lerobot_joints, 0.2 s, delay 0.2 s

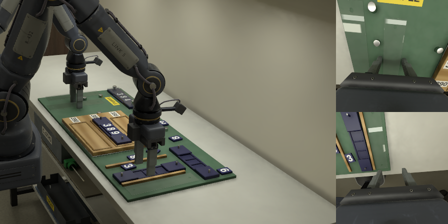R joints 18 15 -12 114 -21 43 -15, 349 -395 106, 0 0 -100, 0 -100 0, 56. L joints 1 36 -17 111 -20 30 2, 417 294 21, 0 0 -100, 0 -100 0, 57. Torso joints 469. Base. Camera -213 -1474 726, 46 81 -36, 88 -48 6
{"right_j1.pos": 18.0, "right_j2.pos": 14.9, "right_j3.pos": -12.4, "right_j4.pos": 114.2, "right_j5.pos": -21.1, "right_j6.pos": 43.0, "right_j7.pos": -15.2, "right_grip.pos": 51, "left_j1.pos": 1.3, "left_j2.pos": 36.0, "left_j3.pos": -16.7, "left_j4.pos": 111.2, "left_j5.pos": -19.8, "left_j6.pos": 30.2, "left_j7.pos": 2.3, "left_grip.pos": 52, "t1.pos": 468.9, "forward.pos": 0.0, "left.pos": 0.0, "turn_left.pos": 0.0}

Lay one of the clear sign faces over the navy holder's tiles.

{"right_j1.pos": 18.0, "right_j2.pos": 14.9, "right_j3.pos": -12.4, "right_j4.pos": 114.2, "right_j5.pos": -21.1, "right_j6.pos": 43.1, "right_j7.pos": -15.2, "right_grip.pos": 51, "left_j1.pos": 1.3, "left_j2.pos": 36.1, "left_j3.pos": -16.7, "left_j4.pos": 111.2, "left_j5.pos": -19.8, "left_j6.pos": 30.1, "left_j7.pos": 2.3, "left_grip.pos": 15, "t1.pos": 468.9, "forward.pos": 0.0, "left.pos": 0.0, "turn_left.pos": 0.0}
